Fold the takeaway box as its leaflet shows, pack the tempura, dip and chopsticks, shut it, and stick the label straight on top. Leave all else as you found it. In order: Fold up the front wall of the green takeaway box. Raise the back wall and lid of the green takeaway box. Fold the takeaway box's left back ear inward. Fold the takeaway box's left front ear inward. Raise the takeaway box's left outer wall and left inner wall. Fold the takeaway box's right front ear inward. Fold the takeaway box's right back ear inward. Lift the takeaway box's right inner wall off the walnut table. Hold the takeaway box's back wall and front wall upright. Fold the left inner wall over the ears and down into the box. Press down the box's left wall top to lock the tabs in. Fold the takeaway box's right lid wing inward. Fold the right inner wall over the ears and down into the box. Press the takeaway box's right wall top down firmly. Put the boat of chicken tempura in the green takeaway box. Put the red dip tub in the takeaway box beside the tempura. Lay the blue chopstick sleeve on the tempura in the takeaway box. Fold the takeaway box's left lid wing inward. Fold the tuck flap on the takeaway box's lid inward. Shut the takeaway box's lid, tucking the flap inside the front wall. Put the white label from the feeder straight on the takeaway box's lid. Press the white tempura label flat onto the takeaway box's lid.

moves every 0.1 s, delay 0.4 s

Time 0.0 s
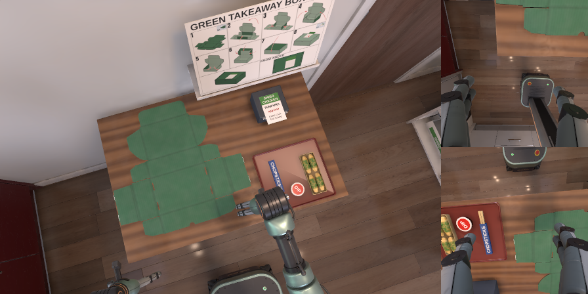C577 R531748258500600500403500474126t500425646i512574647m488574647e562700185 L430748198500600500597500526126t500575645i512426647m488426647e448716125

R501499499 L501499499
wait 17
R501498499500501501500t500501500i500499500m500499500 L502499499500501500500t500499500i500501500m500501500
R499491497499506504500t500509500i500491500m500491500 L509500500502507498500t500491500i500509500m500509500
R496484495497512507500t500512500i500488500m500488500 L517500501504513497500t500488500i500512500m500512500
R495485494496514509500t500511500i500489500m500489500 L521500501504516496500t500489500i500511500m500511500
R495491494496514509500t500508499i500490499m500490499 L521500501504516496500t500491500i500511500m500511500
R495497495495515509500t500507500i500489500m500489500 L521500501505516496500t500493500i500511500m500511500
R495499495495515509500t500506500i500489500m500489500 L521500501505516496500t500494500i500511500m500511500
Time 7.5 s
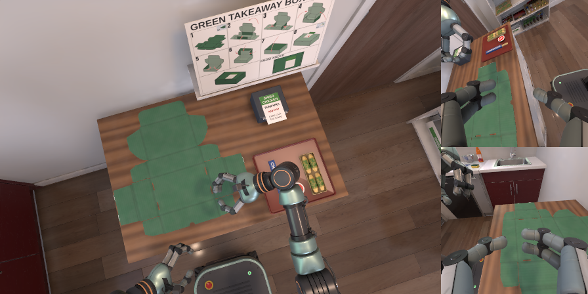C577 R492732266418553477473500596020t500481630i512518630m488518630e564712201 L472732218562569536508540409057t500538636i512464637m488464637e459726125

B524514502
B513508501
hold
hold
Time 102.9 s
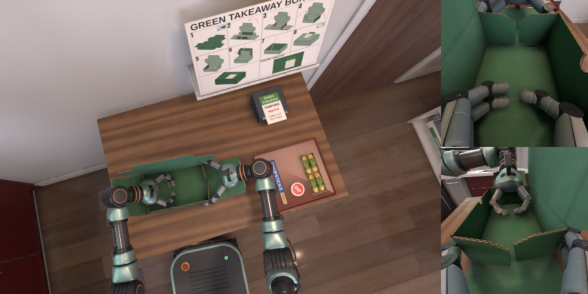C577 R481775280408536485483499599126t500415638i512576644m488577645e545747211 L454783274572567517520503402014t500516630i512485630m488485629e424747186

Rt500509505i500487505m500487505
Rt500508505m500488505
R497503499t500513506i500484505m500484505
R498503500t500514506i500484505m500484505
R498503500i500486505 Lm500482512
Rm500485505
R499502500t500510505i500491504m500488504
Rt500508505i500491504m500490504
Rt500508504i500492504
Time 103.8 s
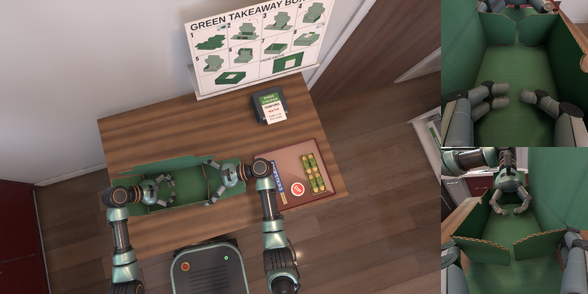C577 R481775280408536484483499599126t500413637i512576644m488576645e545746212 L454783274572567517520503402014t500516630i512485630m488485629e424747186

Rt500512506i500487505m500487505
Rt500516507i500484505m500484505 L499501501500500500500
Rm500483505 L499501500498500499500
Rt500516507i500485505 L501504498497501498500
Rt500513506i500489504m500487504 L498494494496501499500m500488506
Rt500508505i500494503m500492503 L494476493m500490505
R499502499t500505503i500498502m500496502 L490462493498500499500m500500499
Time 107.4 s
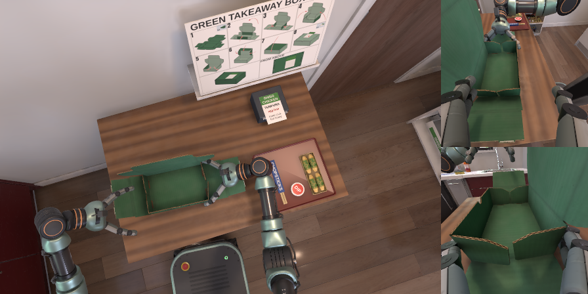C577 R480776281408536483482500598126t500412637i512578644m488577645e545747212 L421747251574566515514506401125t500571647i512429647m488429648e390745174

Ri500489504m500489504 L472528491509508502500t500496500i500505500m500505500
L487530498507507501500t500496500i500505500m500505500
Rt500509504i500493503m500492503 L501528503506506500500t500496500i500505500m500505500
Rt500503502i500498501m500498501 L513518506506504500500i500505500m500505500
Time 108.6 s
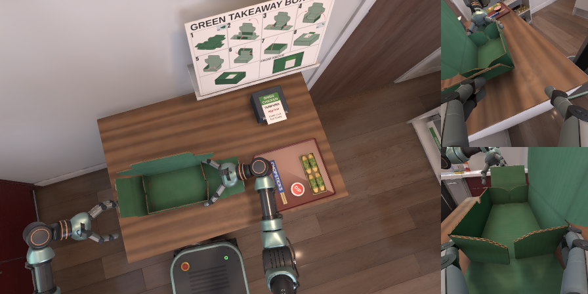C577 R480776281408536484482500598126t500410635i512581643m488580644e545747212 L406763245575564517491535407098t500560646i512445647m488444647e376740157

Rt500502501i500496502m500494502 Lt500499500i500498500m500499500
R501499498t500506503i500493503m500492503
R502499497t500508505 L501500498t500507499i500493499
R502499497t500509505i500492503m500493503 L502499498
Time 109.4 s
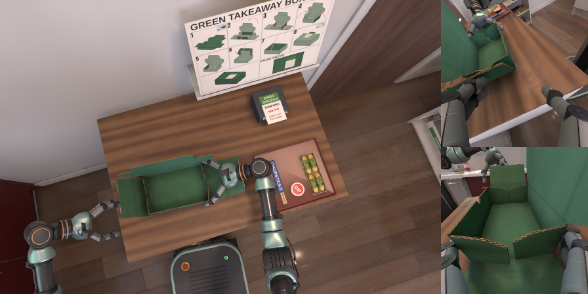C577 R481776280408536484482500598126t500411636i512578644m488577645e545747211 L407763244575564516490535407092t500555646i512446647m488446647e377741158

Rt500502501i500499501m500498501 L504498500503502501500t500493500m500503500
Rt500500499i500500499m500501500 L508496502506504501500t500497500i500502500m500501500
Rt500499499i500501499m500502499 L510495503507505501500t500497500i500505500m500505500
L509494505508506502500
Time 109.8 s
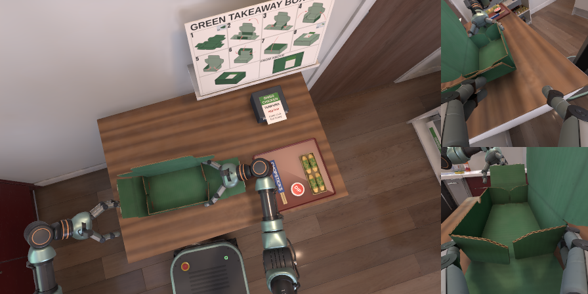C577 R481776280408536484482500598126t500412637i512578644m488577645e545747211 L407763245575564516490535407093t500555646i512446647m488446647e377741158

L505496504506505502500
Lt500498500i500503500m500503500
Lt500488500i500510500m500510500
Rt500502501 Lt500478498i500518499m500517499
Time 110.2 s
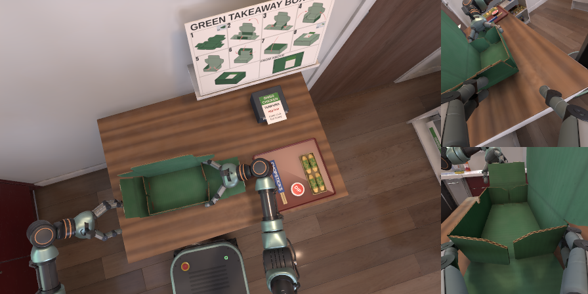C577 R481776280408536484482500598126t500410635i512579643m488579644e545747211 L410762246575564517484542411084t500551646i512450647m488449647e378742159

Ri500498501 Lt500502500i500498500m500499500
Rt500503502 L501499499t500509500m500493500
hold
Ri500497501
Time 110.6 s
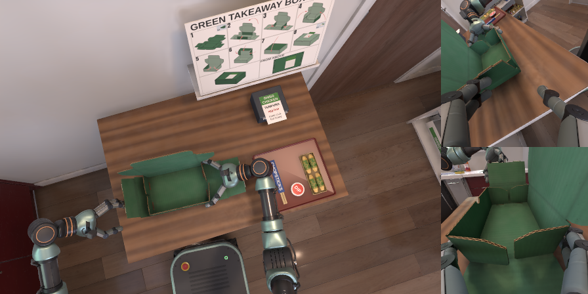C577 R481776280408536483482500598126t500409634i512580642m488579644e545747211 L410761247575564517481545413071t500544646i512457647m488456647e380742160

Rm500499500
hold
Rt500503502i500496502 L505496502503502501500t500491500i500509500m500509500
L512492508507506502500t500496500i500502500m500502500
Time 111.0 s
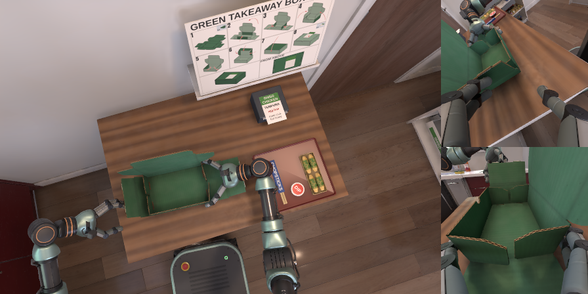C577 R481776280408536484482500598126t500410635i512581642m488579644e545747211 L410761247575564517481545413077t500548646i512454647m488453647e380742160

Rm500499501 L516491511510509503500t500489499i500508500m500508500
Ri500496502 L516493511511510504500t500479496i500516498m500516498
L514494509511510504500t500478496i500517498m500517498
Rt500503502m500498501 L512495507511510504500t500472492i500524495m500524495
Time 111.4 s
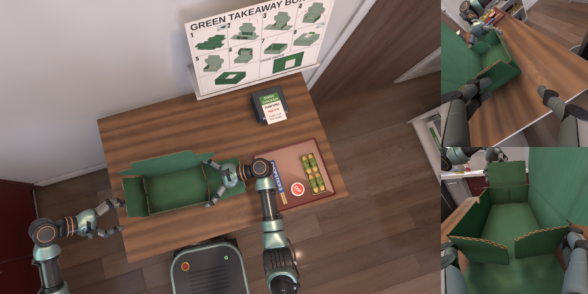C577 R481776280408536483482500598126t500410635i512580642m488579643e545747211 L412760248574564517479548415072t500545646i512456647m488456647e380743161

L511496506511510505500t500478493i500520495m500521495
L510498505511511505500t500511504i500493503m500495502
L511499505511511505500i500484505
Rt500503501 L511499506511511505500i500479505
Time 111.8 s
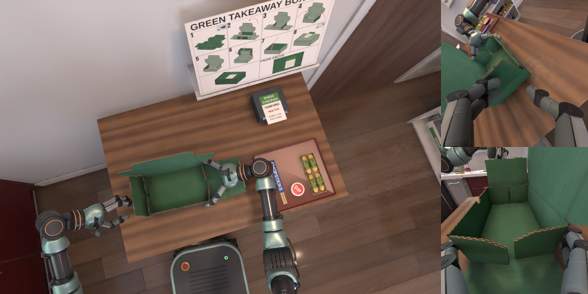C577 R481776280408536483482500598126t500410635i512579643m488579644e545747211 L418758253573566517464559428037t500525643i512472645m488471645e387745168

L511500506511511505500i500485502
Rt500503501 L512501505511511505500
L513501506510511506500i500493500
L513501507510511507500i500496500
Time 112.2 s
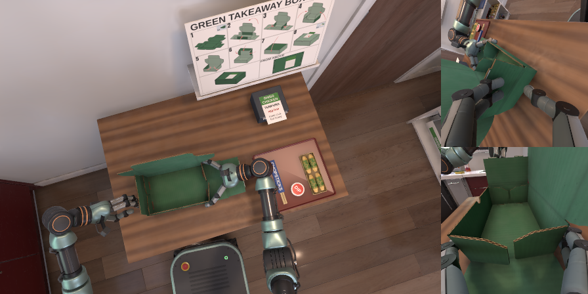C577 R481776280408536483482500598126t500410635i512579643m488579644e545747211 L422757255571568516449566445038t500527645i512472647m488472646e393747172

Rm500498500 L514502506508510508500i500498500
L513503505506509510500i500499500
L513505504505507511500i500499500
Rt500496498i500501500m500501500 L512507503504503512500i500501500
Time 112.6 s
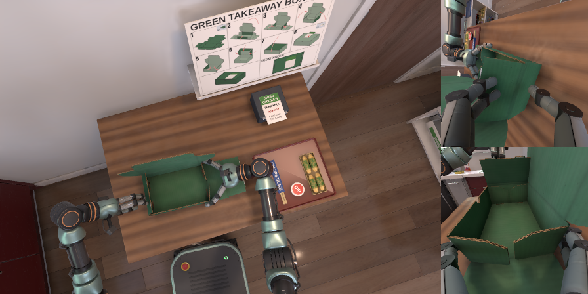C577 R481776280408536484482500598126t500411635i512579643m488579644e545747211 L427758259568572515436569466049t500532646i512463647m488469647e400748177

Rt500499500i500499501m500498501 L510509501503500512500
Rt500503502i500495502m500494503 L508510500503498512500i500502500
Rt500507504i500492503m500492503 L505508500502497510500i500503500
Rt500505503i500495502m500495502 L502504499i500504500
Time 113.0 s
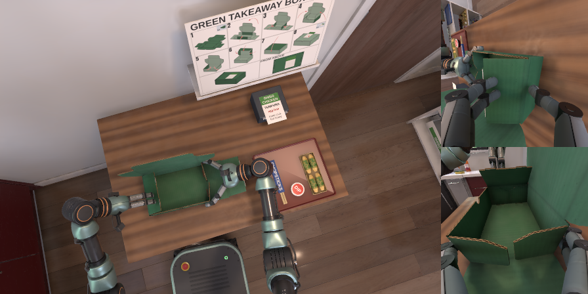C577 R481776280408536483482500598126t500411635i512579643m488578644e545747211 L432760261559579515423561481049t500532646i512464647m488469647e411748182

Rt500503502i500497501 Li500504500
Rt500501501i500500501m500498502 Li500505500
Rt500499500i500501500m500499501 L500500499i500505500
L501502499500500503500i500506500
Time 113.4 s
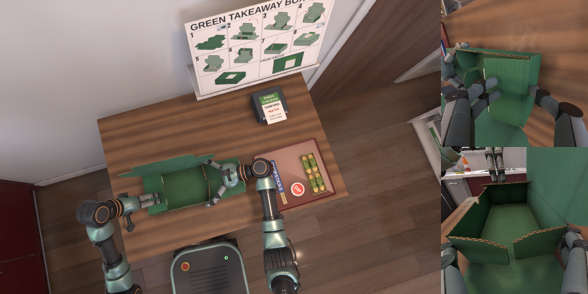C577 R481776280408536484482500598126t500410635i512577644m488577644e545747211 L435764262546587519415549481049t500532646i512465647m488469647e423749181

L502505499500499507500
Rm500499500 L502511499499499508500i500505499
L500517500496501505500
Rt500500501m500499500 L500519500494503502500t500496499i500505499m500503500
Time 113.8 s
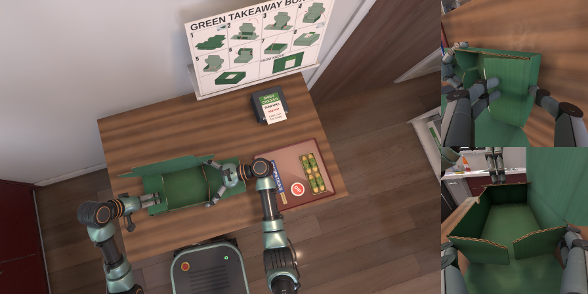C577 R481776280408536484482500598126t500409635i512579644m488578645e545747211 L435764262545587519415548481048t500533646i512466647m488469647e424750181

Rt500499500i500500501m500500501 L500516500494503501500t500494499i500505499m500504499
Rm500500501 L501513500494502501500t500494499m500504499
Rt500501500i500499500 L501513499495501500500t500495499i500504499m500504499
Ri500499500m500499500 L501514499496501500500i500503500
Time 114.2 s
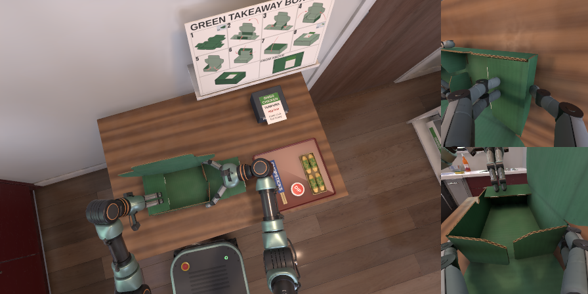C577 R481776280408536484482500598126t500408634i512579643m488578644e545747211 L436770262538591515411540480047t500533646i512469647m488469647e430749182

L501514499
L500511499500500501500
L498508498501500502500
L496504498500500503500t500495500i500504500m500504500
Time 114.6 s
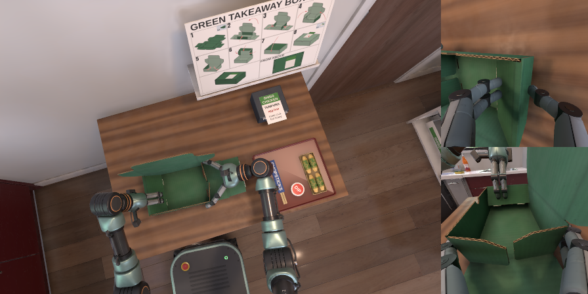C577 R481776280408536484482500598126t500407634i512580643m488579645e545747211 L435775262537593507410538479040t500529645i512472646m488472645e429748184

L495502498500499503500t500495500i500505500m500505500
L495500498t500494499i500506499m500506500
L496499498500500502500t500493499i500507499m500507499
L496500499500500502500t500493498i500508498m500508498
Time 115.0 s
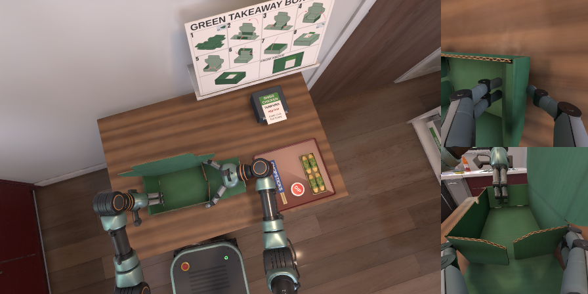C577 R481776280408536484482500598126t500407634i512580643m488579644e545747211 L435779262535594506409535479037t500527644i512473646m488473645e429748184

Ri500506496m500508495 L497502501t500492498i500508498m500508498
L498503502500500501500t500491498i500508499m500507499
Lt500491498i500508499m500507499
Rt500504504i500503498m500504497 Lt500491497i500509498m500509498
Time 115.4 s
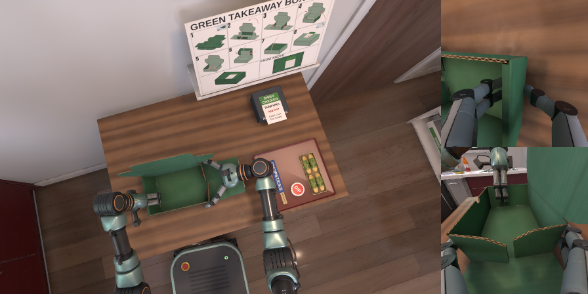C577 R481776280408536484482500598126t500407634i512580643m488578644e545747211 L433780261532595506408532479028t500522644i512477646m488477646e430748183

Lt500489497i500510498m500510498
Rt500504503 Lt500488496i500511497m500511497
Li500512497
L500499499t500487495m500512497
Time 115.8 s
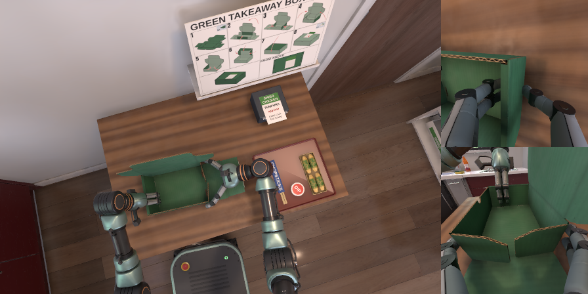C577 R481776280408536484482500598126t500408634i512586640m488586640e545747211 L432780262531595506407531479024t500519644i512479646m488479645e429748184

Rt500502501
Rt500502501 L500500500t500484494i500513496m500513496
hold
Rt500502501 L500500499t500482493i500514496m500513496
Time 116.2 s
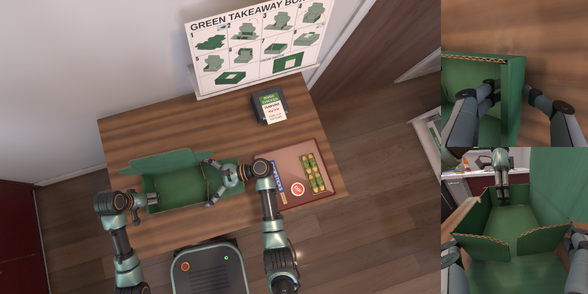C577 R481776280408536483482500598126t500411637i512586639m488587638e545747211 L432780262531595506407531479023t500519644i512480646m488480645e429748184

Rt500500501i500501499m500501499
R498499499500499500500 Lt500481492i500515495m500515495
R496499499500498500500t500499500i500501499
R494498499500497500500 Lt500479491i500516494m500516495
R494498498500497500500t500501500
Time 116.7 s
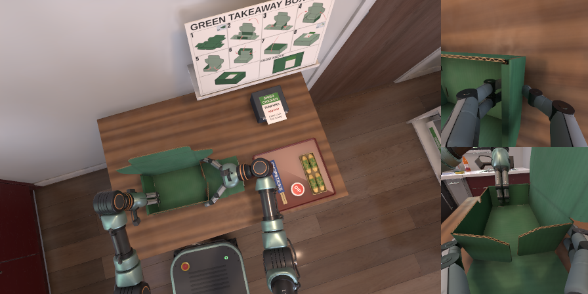C577 R481776280408536483482500598126t500412637i512587639m488587638e545747211 L432780262531595506407531478021t500519644i512481646m488481645e429748184

R496498498500498500500 Lt500478490i500517494m500517494
R497499499500499500500
Rt500501500 Lt500476489i500519493m500518493
Ri500500501m500499501
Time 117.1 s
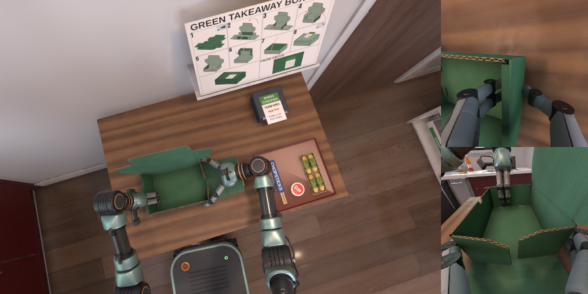C577 R480776280409536480479500598126t500410637i512588637m488588638e544746213 L432780262530595506407531478021t500519644i512481646m488481646e429748184

Rm500496503 Lt500475488m500519493
Rt500499499i500499500
Ri500495502m500499500
Rt500504502i500492504m500498501
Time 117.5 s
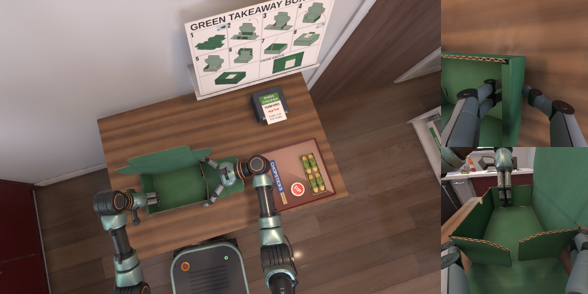C577 R479775280409536479477500597126t500411637i512590637m488588638e543745214 L432780262530595506407531478020t500519644i512481646m488482645e429748184

Rm500498501
hold
Rt500502502m500498501 L500500499501500496500
L500500499502500492500
Rm500498501 L500500499503500489500
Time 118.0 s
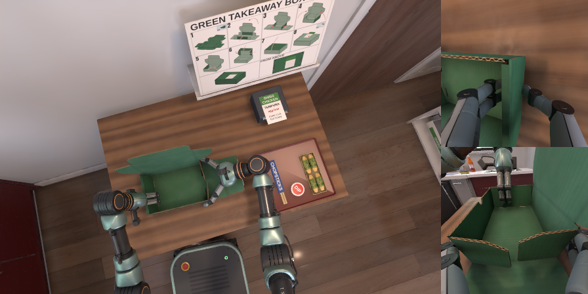C577 R479776280409536479478500597126t500412636i512588637m488586639e543746213 L432780262530595506407531478020t500519644i512481646m488482645e429748184

L500500499503500488500
Ri500496503 L500499499503500488500
L501499499503501488500
L502498500503501490500
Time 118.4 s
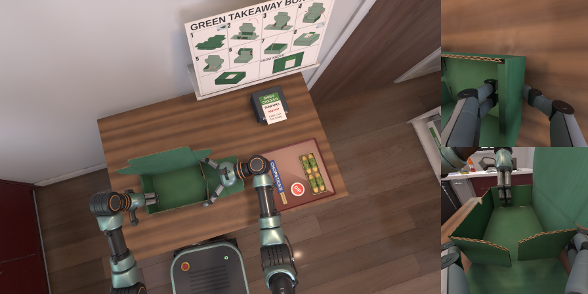C577 R479775280409536479478500597126t500412637i512588638m488585639e543746213 L432780262537593508410538479019t500518644i512481646m488482646e426749183

hold
L503497500501500498500
hold
hold
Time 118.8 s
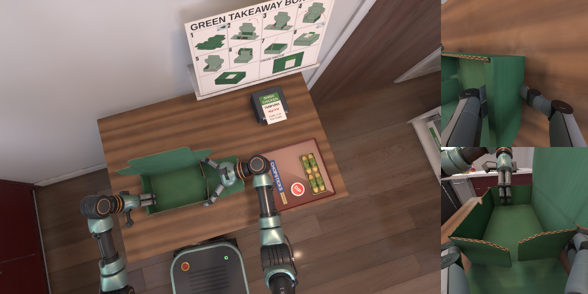C577 R479775280409536479477500597126t500411637i512588638m488585640e543746214 L431780262551585510417552481013t500515643i512484646m488485645e418750180

R500500498 Lt500482491i500514494m500513494
R501500498 L503498501500500499500t500492497i500506498m500506498
L503498501499500504500t500501500i500499500m500499500
L502499501499499510500t500502500i500498500m500498500
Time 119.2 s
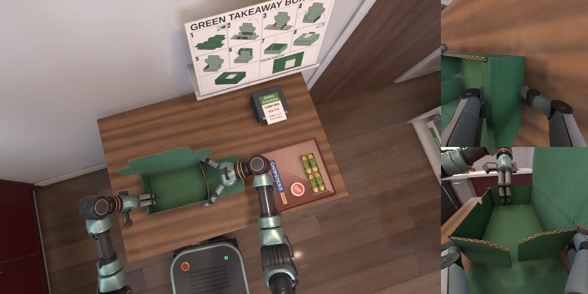C577 R479775280409536479477500597126t500411637i512588638m488585640e543745214 L431780262553584511418554481012t500515642i512485645m488486645e416750179

L502500501498499512500
Rt500502501 L501500500498499512500
R499499499i500496502m500498501 L500500500498499512500
Rt500503502i500495503m500497502 L499500500498499510500
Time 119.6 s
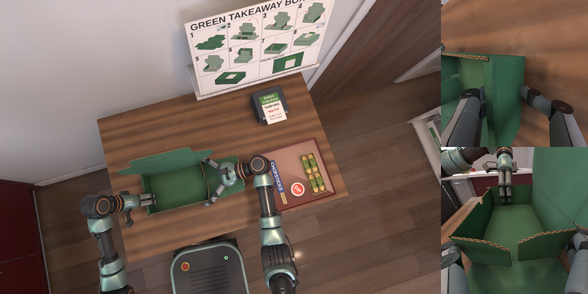C577 R480775280409536479478500597126t500412637i512588638m488585640e543745214 L431780262549587510416550480015t500516643i512484646m488485645e417750180

L499499500498500506500
hold
Rt500504502m500497502 Lt500499500
Ri500496502m500496502 Lt500502503i500502501m500501501
